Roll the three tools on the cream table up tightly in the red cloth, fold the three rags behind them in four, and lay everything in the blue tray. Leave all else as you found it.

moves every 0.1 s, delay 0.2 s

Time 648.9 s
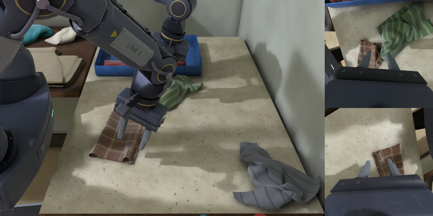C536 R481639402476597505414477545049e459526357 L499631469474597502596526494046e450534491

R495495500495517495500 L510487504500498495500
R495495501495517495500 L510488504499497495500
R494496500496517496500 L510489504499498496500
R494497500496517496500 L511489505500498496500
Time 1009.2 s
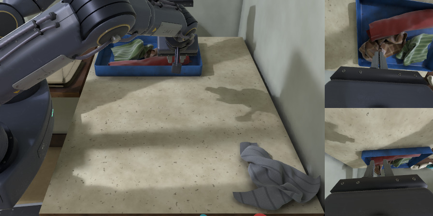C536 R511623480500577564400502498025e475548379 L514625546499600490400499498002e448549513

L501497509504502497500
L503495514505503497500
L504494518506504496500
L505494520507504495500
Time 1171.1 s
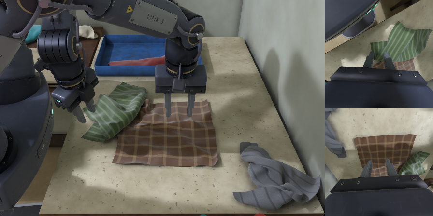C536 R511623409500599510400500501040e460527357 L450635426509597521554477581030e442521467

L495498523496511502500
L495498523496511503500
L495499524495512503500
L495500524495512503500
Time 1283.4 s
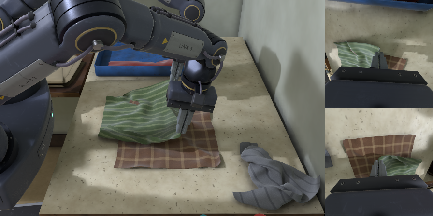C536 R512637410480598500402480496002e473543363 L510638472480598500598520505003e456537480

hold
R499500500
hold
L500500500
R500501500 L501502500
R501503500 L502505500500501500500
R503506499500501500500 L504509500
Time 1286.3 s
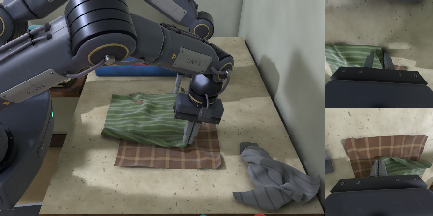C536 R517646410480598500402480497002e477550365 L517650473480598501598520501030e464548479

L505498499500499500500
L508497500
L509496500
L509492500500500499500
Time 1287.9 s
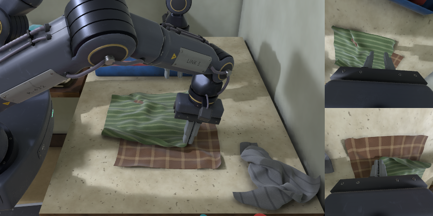C536 R517646410480598500402480497002e477550365 L506631467496600494596505528030e445526480

L466489489498484497500
L467491488498484497500
L469494487498485498500
L471497485498484500500
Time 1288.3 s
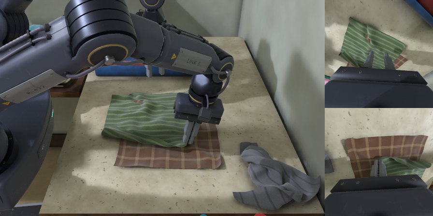C536 R517646410480598500402480497002e477550365 L492627463503600491587502549030e433517481

L473500483499484501500
L474503481499484502500
L475504480499484502500
L475504480499483502500
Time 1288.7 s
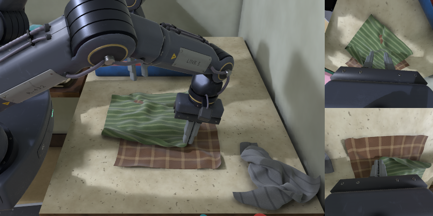C536 R517646410480598500402480497002e477550365 L481627456505599490574503567030e426513478

L474504480499483502500e491494484
L475504481499484502500
L476504481499484501500
L479504483500486501500
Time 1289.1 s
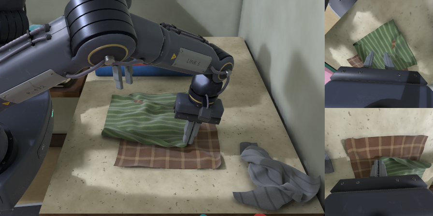C536 R517646410480598500402480497002e477550365 L471629448504599490556506583030e422510472

L483502487500489501500
L488501491499492501500
L492501495
L496500498500498500500
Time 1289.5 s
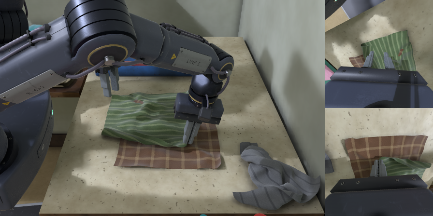C536 R517646410480598500402480497002e477550365 L464630443505599490541507591030e419509468

hold
hold
hold
L499500499500502500512
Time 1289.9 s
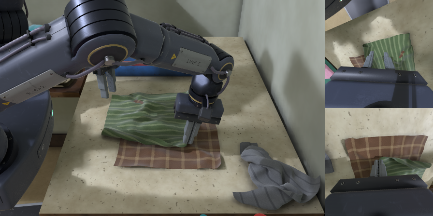C536 R517646410480598500402480497002e477550365 L463631442505599490539507592030e418509468

L499501498500505500500
L500503497501509500500
L500504495501512500500
L500505494501515499500
L500505493501517499500
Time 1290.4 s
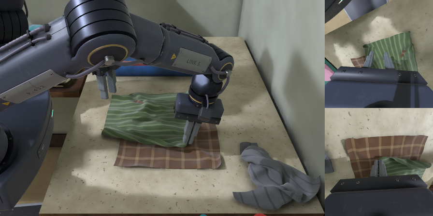C536 R517646410480598500402480497002e477550365 L464632441504599491547506588035e421510467

L500505494502518499500
L500506493502519499500
L500505493501518499500
L500506493501519499500
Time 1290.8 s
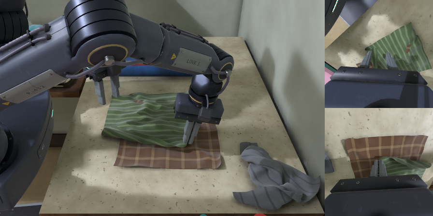C536 R517646410480598500402480497002e477550365 L464634439503600492567504574042e424511466

L500505494502518499500
L500506494502518499500
L500505493502518499500
L500506493501518499500
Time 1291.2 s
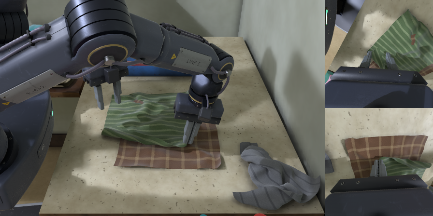C536 R517646410480598500402480497002e477550365 L464637436502600494586502551042e428513465

L500505493501518499500
L500506493502519500500
L500506494502518500500
L499508494502518500500
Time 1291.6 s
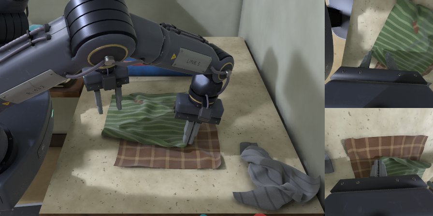C536 R517646410480598500402480497002e477550365 L465639433502600495595500530042e432515463

L500509494501517499500
L500510495502516500500
L500511496502515501500
L499512497501512501500
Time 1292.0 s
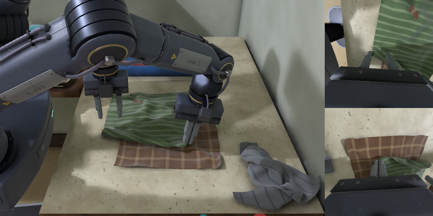C536 R517646410480598500402480497002e477550365 L465643430501600497600499505042e436517461

L499513498501509500500
L499512498501506500500
L499511499
L499509500
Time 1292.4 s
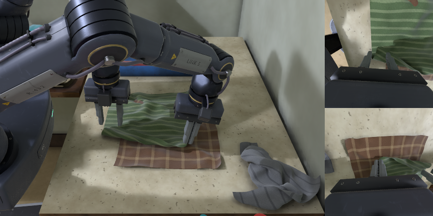C536 R517646410480598500402480497002e477550365 L465648429499600500599501489042e441521458

L499507501
L499504500
hold
hold
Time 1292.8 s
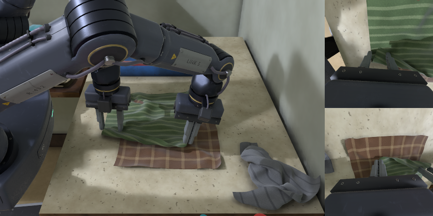C536 R517646410480598500402480497002e477550365 L465652429499600500599501488042e443523456

hold
hold
L500500500500500500495
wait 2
L499499501
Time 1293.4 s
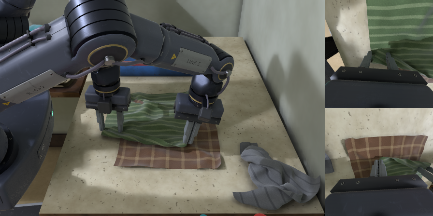C536 R517646410480598500402480497002e477550365 L465652429499600500599501488042e443523456

hold
hold
hold
hold
L499499500500500500495
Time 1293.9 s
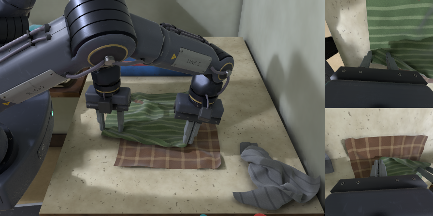C536 R517646410480598500402480497002e477550365 L465652429499600500599501488037e443523456

hold
L499500500500500499495
L499500500
L499500500500500500495
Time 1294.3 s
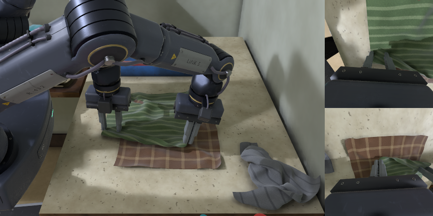C536 R517646410480598500402480497002e477550365 L465652429499600500599501488027e443523456

L499499500
L499499500500500500495
hold
L499500500500500500495
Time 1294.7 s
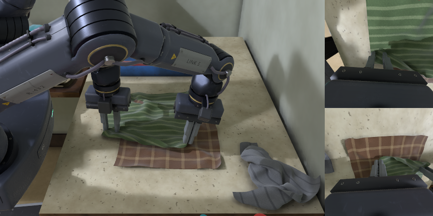C536 R517646410480598500402480497002e477550365 L465652429499600500599501488017e443523456

hold
L499500500500500500497
hold
L499499500500500500497
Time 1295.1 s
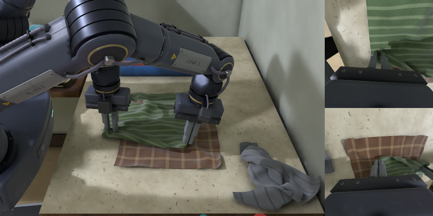C536 R517646410480598500402480497002e477550365 L465652429499600500599501488007e443523456

hold
hold
hold
L499500500500500500497
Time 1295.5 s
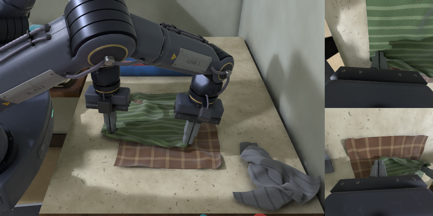C536 R517646410480598500402480497002e477550365 L465652429499600500599501488002e443523456

hold
hold
L500499500500500500505
hold
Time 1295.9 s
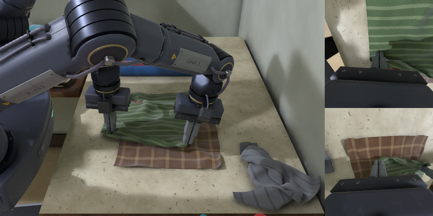C536 R517646410480598500402480497002e477550365 L465652429499600500599501488001e443523456

hold
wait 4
L498498500
L498496499501499499500
L498493498503499499500
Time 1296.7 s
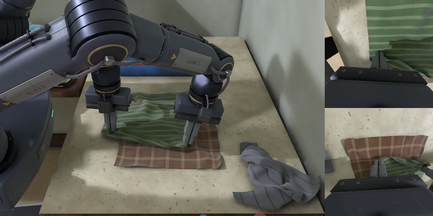C536 R517646410480598500402480497002e477550365 L465652429499600500599501488002e443523456

L497490497505499499500
L497489495506498499500
L497488493508498499500
L497490491509498500500
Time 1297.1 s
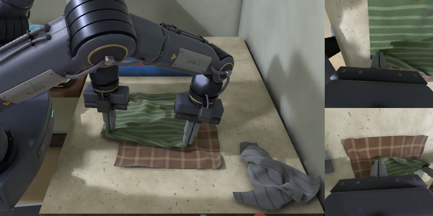C536 R517646410480598500402480497002e477550365 L464649428500600505599500489002e439521452

L497491489510498500500
L497493488511497499500e491503468
L496494487512497499500
L496496486512497499500
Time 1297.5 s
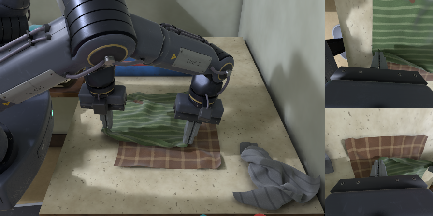C536 R517646410480598500402480497002e477550365 L463645424500598518600501492002e435520442

L496498486512497499500
L497501486512498499500
L497504485511498499500
L497507483511498499500
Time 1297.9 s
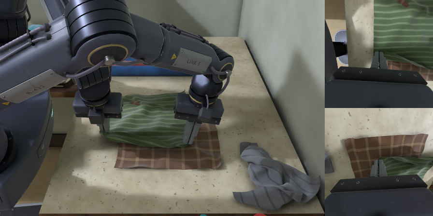C536 R517646410480598500402480497002e477550365 L462644419501594534600500497002e432524429

L497508484511498499500
L498508485510498499500
L498506487509498499500
L499504491506499499500
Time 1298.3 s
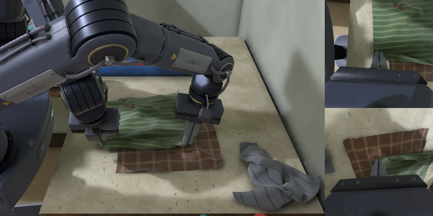C536 R517646410480598500402480497002e477550365 L461647412501587549600499500002e431533416

L498503495504499500500
hold
L499500500
hold
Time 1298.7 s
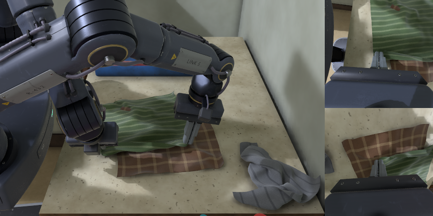C536 R517646410480598500402480497002e477550365 L461649408500583556600499501002e431537411

hold
hold
hold
L499499501
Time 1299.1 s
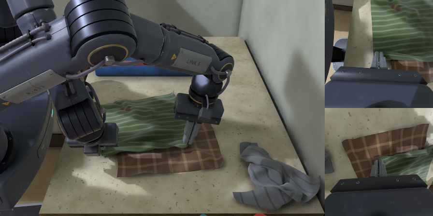C536 R517646410480598500402480497002e477550365 L461648408500583556600499501002e431537411

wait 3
L499500501500500500528
hold
hold
L499499500
hold
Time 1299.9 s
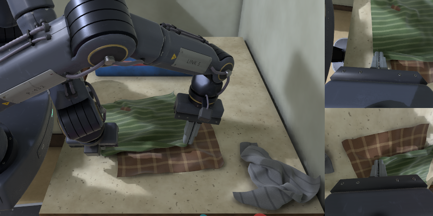C536 R517646410480598500402480497002e477550365 L461649408500583556600499501006e431537411

hold
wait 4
L499499499
L499499497
L498497495499500499500
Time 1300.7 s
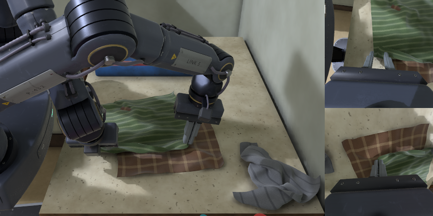C536 R517646410480598500402480497002e477550365 L461648408500583556600499501030e431537411

L497495493498500499500
L496492493497501500500
L496490494495500500500
L497485499493500500500
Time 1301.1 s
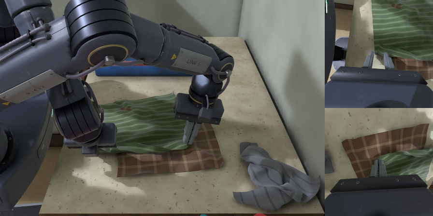C536 R517646410480598500402480497002e477550365 L460647405501584554600498501030e430536412

L498479505491500500500
L498475513489500500500
L498474520488500500500
L499478527488500500500
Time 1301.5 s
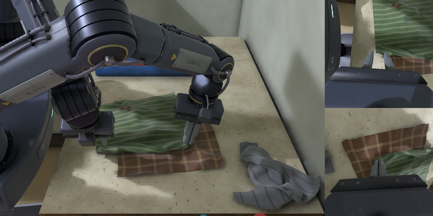C536 R517646410480598500402480497002e477550365 L459639407501590544600499501030e428526421

L500484532488500500500
L501491538489500500500
L502495542490500499500
L502498544490500499500
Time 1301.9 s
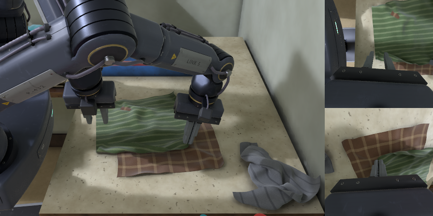C536 R517646410480598500402480497002e477550365 L460632419501596528600499501030e426516441

L501498545490500499500
L501498543491500500500e492492543
L502498544491500500500e490494543
L502498541491500499500
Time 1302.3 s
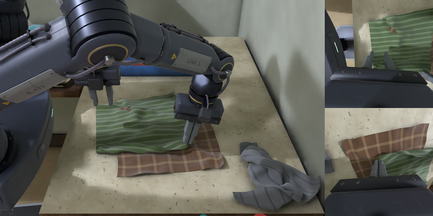C536 R517646410480598500402480497002e477550365 L461632437502599514600498501030e424511460

L501498537492500499500
L500498530494500499500
L500499519496500500500
L500499510
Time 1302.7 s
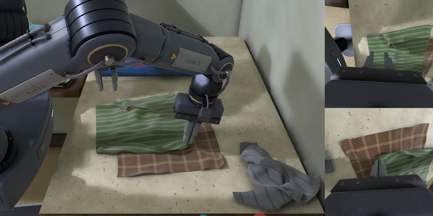C536 R517646410480598500402480497002e477550365 L462631452502600502600498501030e420510476

hold
L499499501500500500500
hold
hold
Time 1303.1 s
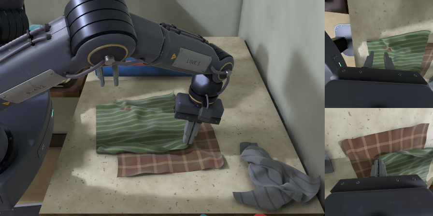C536 R517646410480598500402480497002e477550365 L462631455502600500600498501030e419510478

R499501499
R499502499500501499500
R499503499500501497500
R499504499500500495500
R498505499500500494500
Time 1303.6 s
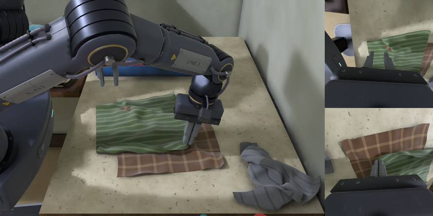C536 R517647410481598500402481498002e477549365 L462631455502600500600498501030e419510478

R498505499501500495500
R499504499500500496500
R499503499500500497500
hold
